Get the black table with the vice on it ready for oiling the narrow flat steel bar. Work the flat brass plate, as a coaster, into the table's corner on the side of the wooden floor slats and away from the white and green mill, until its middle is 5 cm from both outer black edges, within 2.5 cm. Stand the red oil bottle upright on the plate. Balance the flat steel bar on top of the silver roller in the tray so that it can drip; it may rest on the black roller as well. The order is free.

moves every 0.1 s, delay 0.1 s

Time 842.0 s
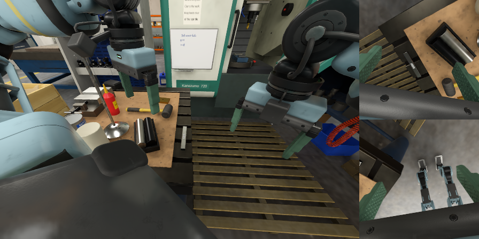C539 R548559300500600500573500432110e591521238 L475543318500600499427500568110e400505316

hold
L504506504500498500500
L510515511500495500460
L516525517500492501460
L520531521500490500460
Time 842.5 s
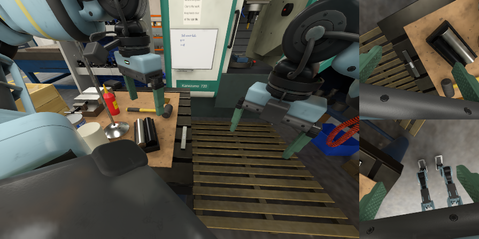C539 R548559300500600500573500432110e591521238 L478547322499600499423500564102e401504317

L522535524500488500460
L522538526500487500471
L522539526501487499500
L521540526501487499500
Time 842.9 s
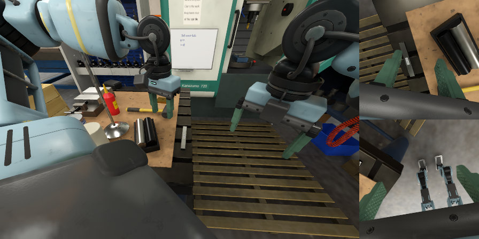C539 R548559300500600500573500432110e591521238 L487563332499600499413500549051e410502322

L521541526501487499500
L521541526502486499500
L521540527502485499500
L522537529502484498500
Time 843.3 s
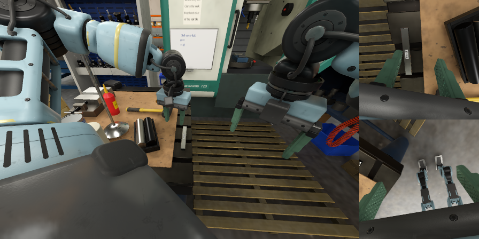C539 R548559300500600500573500432110e591521238 L496581343499600500405499530051e423502329

L519537527503486498500
L515538521503489499500
L509537513502493499500e517519514
L505535508501496499500e510521513
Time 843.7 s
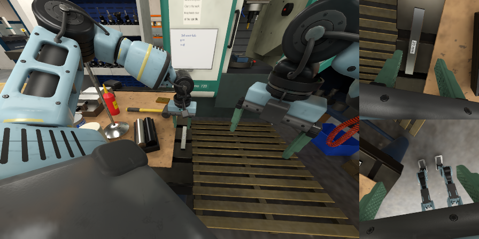C539 R548559300500600500573500432110e591521238 L503596353500600503401500512051e437506335

L502525504e506514508
hold
hold
hold
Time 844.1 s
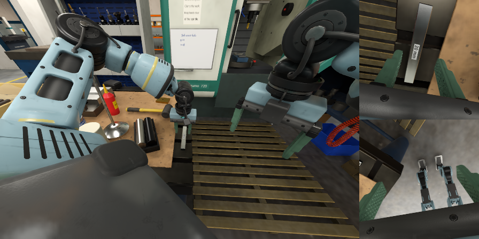C539 R548559300500600500573500432110e591521238 L505606355501600503400500509051e440512339

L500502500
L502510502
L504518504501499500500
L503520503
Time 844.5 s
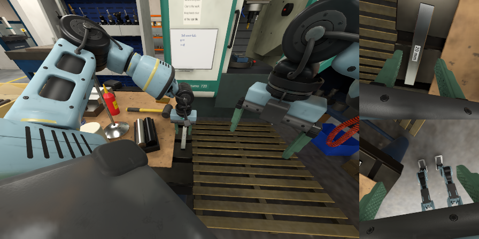C539 R548559300500600500573500432110e591521238 L505609356501600504400500509051e441512339

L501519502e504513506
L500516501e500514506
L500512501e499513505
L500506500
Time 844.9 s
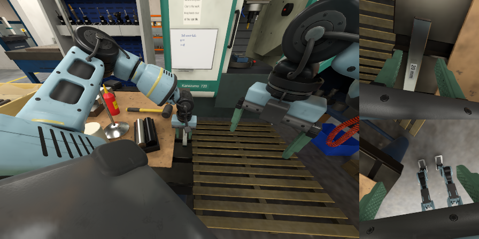C539 R548559300500600500573500432110e591521238 L506617356501600504400500508051e444517342

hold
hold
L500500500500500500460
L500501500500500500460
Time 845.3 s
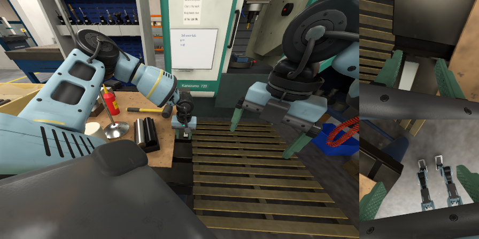C539 R548559300500600500573500432110e591521238 L506618356501600505400500508051e443519342

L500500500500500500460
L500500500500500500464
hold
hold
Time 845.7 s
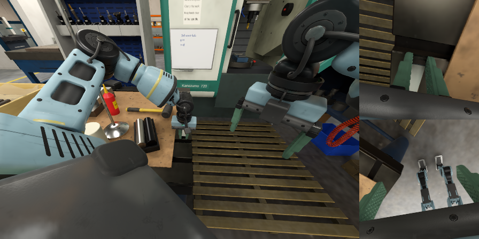C539 R548559300500600500573500432110e591521238 L506618356501600505400500508021e443519342

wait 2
L500490500
L499479500500499500500
L494470501500496500500
L488467501501492500500
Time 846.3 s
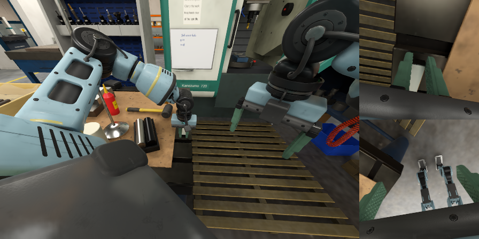C539 R548559300500600500573500432110e591521238 L506613356501600504400500507021e441517341

L482471502501487500500
L477478502501483500500
L475484503501482500500
L476488503501482500500
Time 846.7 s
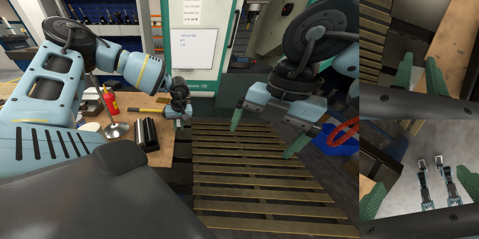C539 R548559300500600500573500432110e591521238 L500603357500600504400500492021e431513338

L477491502500482500500
L478492501500483500500
L479492501501482500500
L480492501501482501500
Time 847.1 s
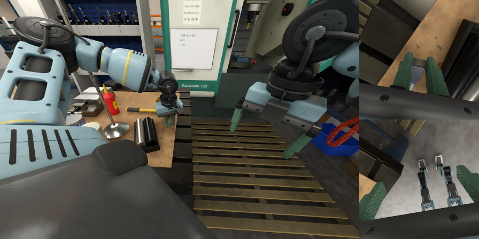C539 R548559300500600500573500432110e591521238 L489598358499600503406500465021e420513334

L482492501501482501500
L484492501501482500500
L484493499500481501500
L483494498499480502500
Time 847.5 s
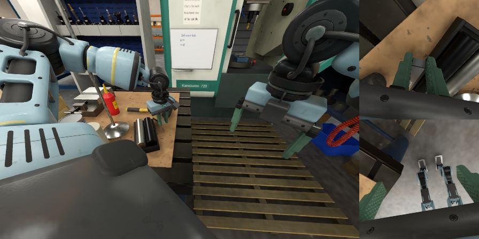C539 R548559300500600500573500432110e591521238 L480594358499600504421502439022e412514331

L484495498499481501500
L485496499499481501500
L486496500500481501500e489504495
L487497499500483500500
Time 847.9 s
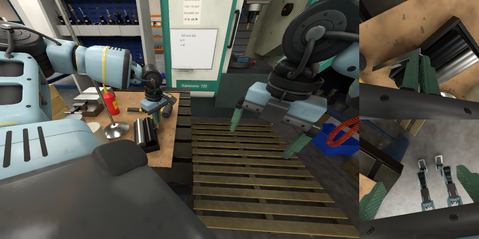C539 R548559300500600500573500432110e591521238 L474592358497600503441500419000e407514328

L493499499500490500500
L498500500
hold
L501500501
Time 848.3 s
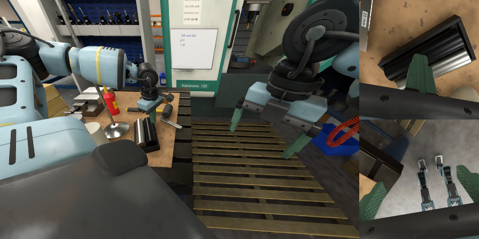C539 R548559300500600500573500432110e591521238 L470591358496600502455500410000e404516327

L505502507500501500500
L512505516500503501540
L518508524500504502540
L523510529501505502540
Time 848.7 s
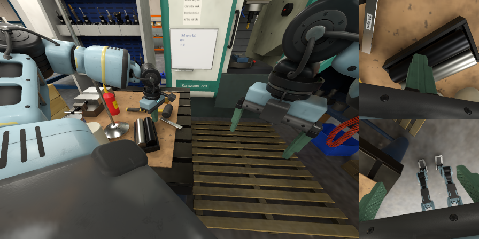C539 R548558300500600500573500432110e591521238 L473592361496600502454500411000e408514329

L526510532501506501536
L527508533501506500500
L523509529501506500500
L518512523500505500500
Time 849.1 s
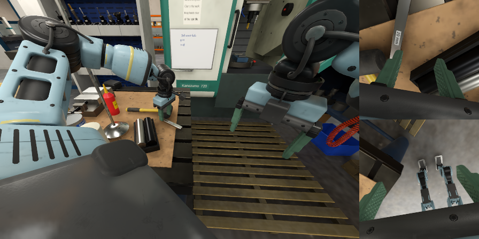C539 R548559300500600500573500432110e591521238 L483596374494600503447499416051e425513336

L510518515500503499500
L502524507
L499518503
L500507501
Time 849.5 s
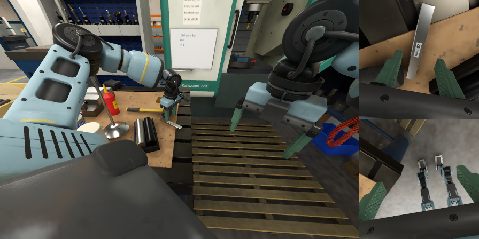C539 R548559300500600500573500432110e591521238 L488604381494600503442499418051e434517340

hold
hold
L499508501
L498516502499500499500
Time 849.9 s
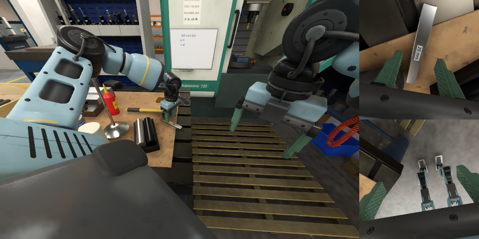C539 R548559300500600500573500432110e591521238 L489606382494600504443500418051e434517340

L498518502
L499516501
L499513500
L500510500
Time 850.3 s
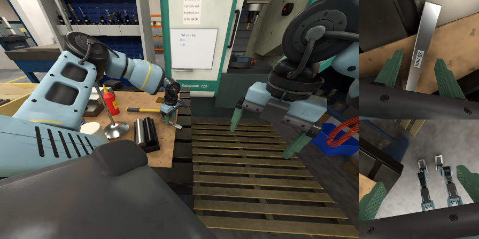C539 R548559300500600500573500432110e591521238 L488613382495600503443499418051e436521342

L500506500
hold
hold
L500500500500499500460
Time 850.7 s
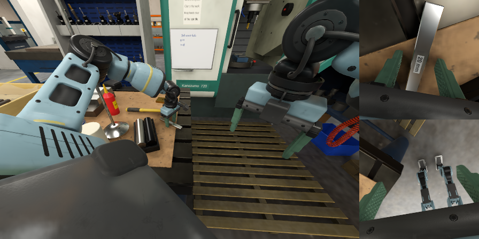C539 R548559300500600500573500432110e591521238 L488616382495600503443499418051e436522342

L500500500500499500460
L500500500500500500460
L500500500500500500472
hold
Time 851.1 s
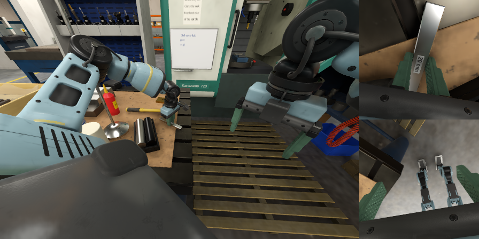C539 R548559300500600500573500432110e591521238 L488616382495600503443499418021e436522342

hold
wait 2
L500490500
L499480499
L498471496500499500500
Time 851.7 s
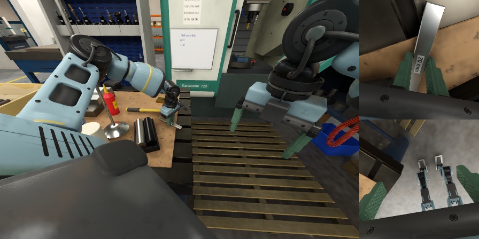C539 R548559300500600500573500432110e591521238 L488615382495600502443499418021e436521342

L494466491500496500500
L489463484500492500500
L484463477500488500500
L480466471500486500500
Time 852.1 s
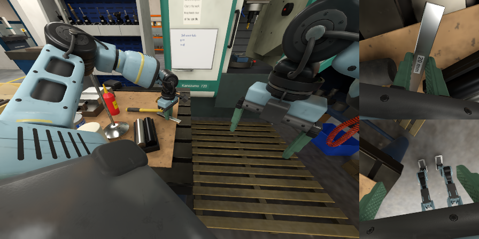C539 R548559300500600500573500432110e591521238 L486603379495600503447500415021e429515338

L478470469500484501500e464493482
L477477470499483501500e466497483
L478483473499483500500
L479490479500482500500
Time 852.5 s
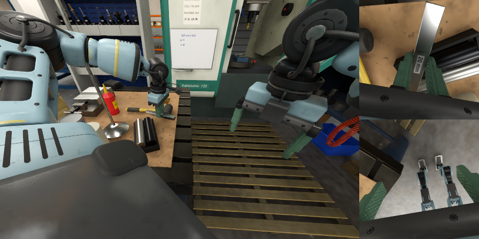C539 R548558300500600500573500432110e591521238 L475588365494600501470499405021e414511330

L480498484500482501500
L481504490499483501500
L480508494499483500500
L480507495500484500500
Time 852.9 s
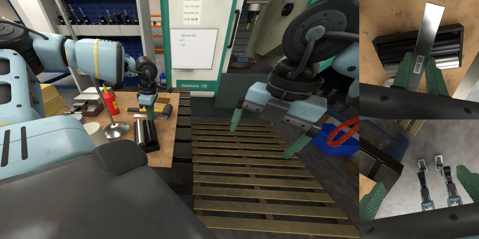C539 R548559300500600500573500432110e591521238 L467587358494600499496499400021e403513325

L481504495500485500500
L482502496500486501500
L484503496500488501500
L487509497500491500500
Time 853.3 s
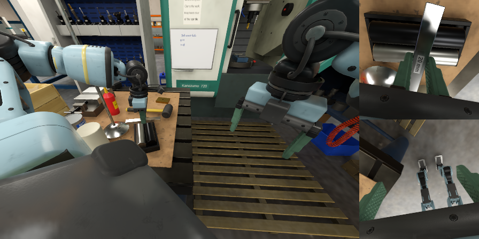C539 R548559300500600500573500432110e591521238 L459589357495600498517499401021e397515321

L491513499500493500500
L495509499
hold
hold
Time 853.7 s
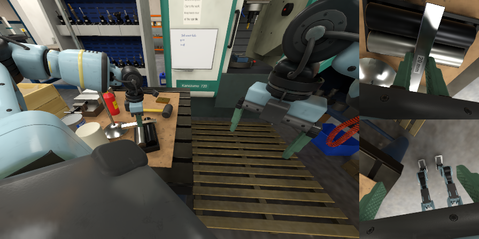C539 R548559300500600500573500432110e591521238 L454594356494600497530499405021e394516319

L500499500
hold
L500504501500499500500
L501511503
L501514503
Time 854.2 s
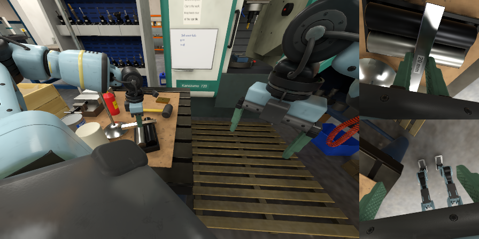C539 R548559300500600500573500432110e591521238 L454595356494600497530499405021e395516319

L501512502
L500508501500500500518
L500503500
hold
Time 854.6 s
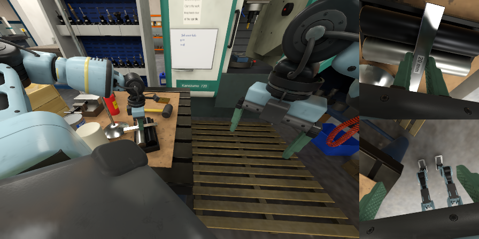C539 R548559300500600500573500432110e591521238 L454600357494600497531499405021e395519321

hold
hold
hold
L500487500
L502473502500499500500
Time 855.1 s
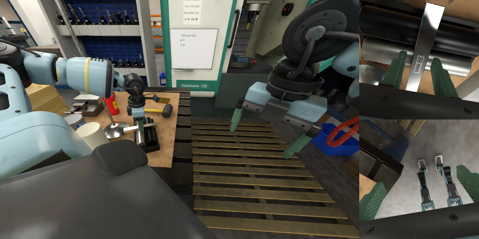C539 R548559300500600500573500432110e591521238 L454600356494600497531499405039e395519322

L509465508499497499500
L517466515498495497500
L525474525497491495500e521494514
L531483533496488494540e531490519
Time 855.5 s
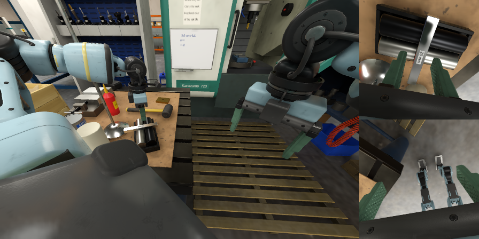C539 R548559300500600500573500432110e591521238 L460585362498600495536496407039e397516322

L534491539497487493540
L533496543499487492540
L528502546500486491540
L523506548502485490537
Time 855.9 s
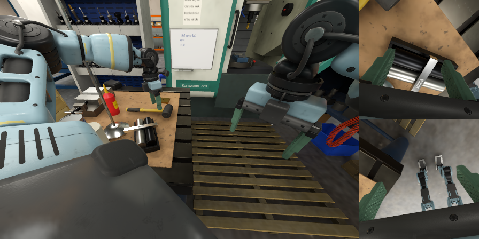C539 R548559300500600500573500432110e591521238 L474582379510599491553487416080e412512330

L518509548505484491500
L514511548506484492500
L509513547507485492500
L505515546509485493500
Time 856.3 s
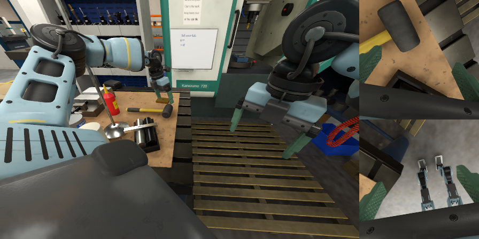C539 R548559300500600500573500432110e591521238 L482586400524597500569483430110e424516337

L501515545510485494500
L498514543511485495500
L494512540511485495500
L490511536512486496500
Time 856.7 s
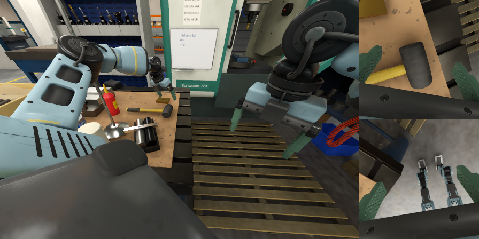C539 R548559300500600500573500432110e591521238 L482592419530593519582485445110e430522341

L486509531512486498500
L483507526513486499500
L482506522513486499500
L481507520512486500500
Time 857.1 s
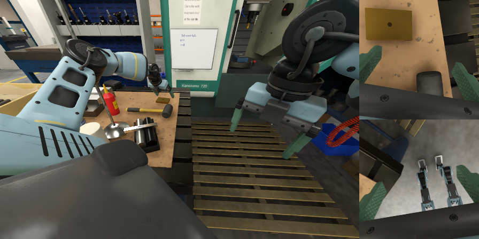C539 R548559300500600500573500432110e591521238 L476596431526587542592491461110e431524342

L483512522511488501500
L486518524510490501500
L491523524508492501500
L496522521505495501500
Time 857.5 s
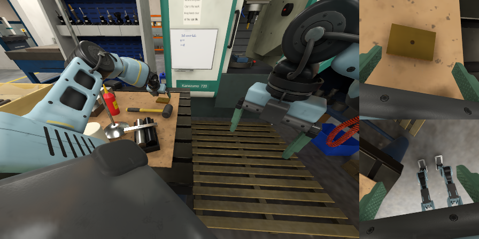C539 R548559300500600500573500432110e591521238 L469603441516580558597496478110e435525343

L499514513
hold
hold
hold
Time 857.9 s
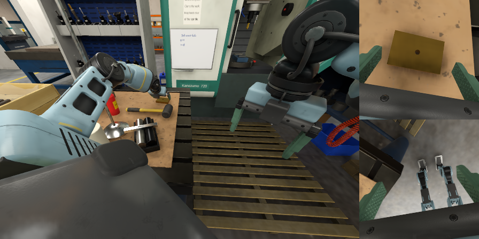C539 R548559300500600500573500432110e591521238 L469608446514578561598497480110e440532346

L501506506501500500500
L501512511
L500515512501500500500
L501513511
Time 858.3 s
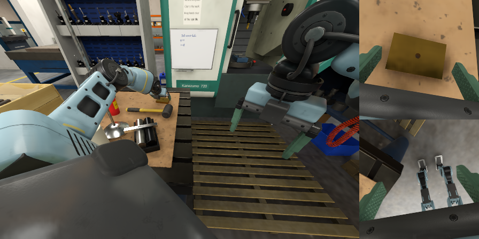C539 R548559300500600500573500432110e591521238 L469611449514577562598498480110e441537346

L502511508
L502508506
L500505504
hold
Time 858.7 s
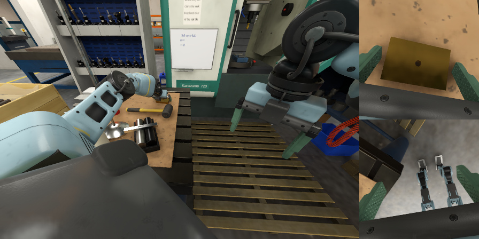C539 R548559300500600500573500432110e591521238 L470615452514577562598498480110e445546348

hold
L501499500500500499460
L501500500500500500460
L500500500500500500460
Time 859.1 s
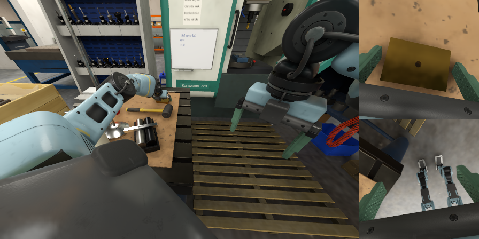C539 R548559300500600500573500432110e591521238 L470615453515577562598497480110e445547348

L500500500
hold
hold
L500500500500500500460
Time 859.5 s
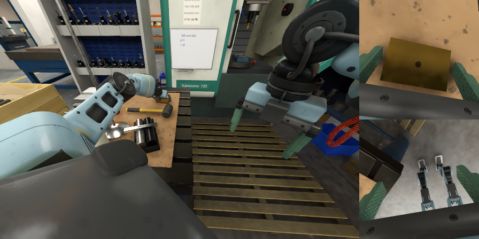C539 R548559300500600500573500432110e591521238 L470615453515577562598497480107e445547348

L500500500500500500460
L500500500500500500490
L500500500500500500490
L500500500500500500490
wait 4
L500490500
L501479499500501500500
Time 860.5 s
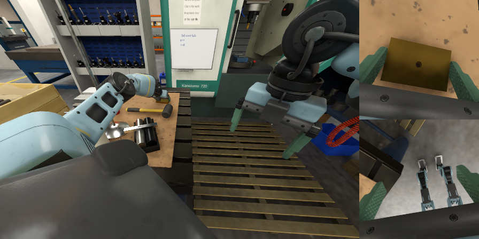C539 R548559300500600500573500432110e591521238 L470615453515577562598497480094e445547348

L506468498501505500500
L511466493501510500500
L517470490500514500500
L520477489500517500500
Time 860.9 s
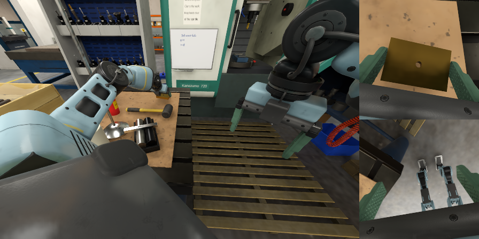C539 R548559300500600500573500432110e591521238 L473603450521577560595497470094e441539347

L520484488500518499500
L520486487501518499500
L519488486501518500500
L519490485500519500500
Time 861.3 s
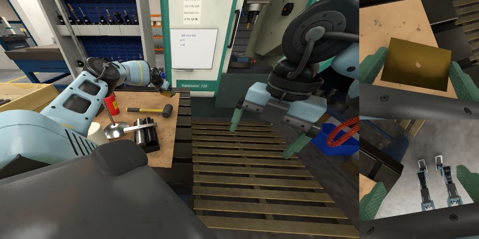C539 R548559300500600500573500432110e591521238 L482596445537577553583497445094e436536346

L518492484500519499500
L517493484500518500500
L516493484500518500500
L516493483500518499500
